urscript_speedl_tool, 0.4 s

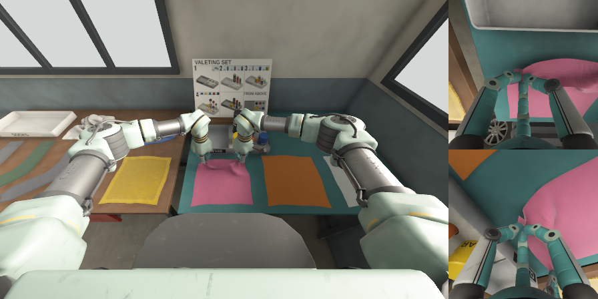R 84 598 437, 0 100 0, -85 0 -52, 0, tips 0 -8 146, 4 7 146, -4 1 145. L -98 598 433, 0 100 0, 85 0 52, 2, tips 0 7 147, 11 -6 147, -6 -4 147. Base. Head 0 50. Camera 653, 0 77 64, 100 0 0

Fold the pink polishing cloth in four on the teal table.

speedl(in_tool([0.007, 0.005, -0.013, 0.03, -0.04, 0.00]), a=5) # right
rq_move(205) # right
set_thumb([0.000, 0.000, 0.000]) # right
set_index([0.000, 0.000, 0.000]) # right
set_middle([0.000, 0.000, 0.000]) # right
speedl(in_tool([-0.006, -0.004, -0.013, -0.02, 0.04, 0.00]), a=5) # left
rq_move(203) # left
set_thumb([0.000, 0.000, 0.000]) # left
set_index([0.000, 0.000, 0.000]) # left
set_middle([0.000, 0.000, 0.000]) # left
set_base([0.000, 0.000, 0.000])
set_head([0.00, 0.00])
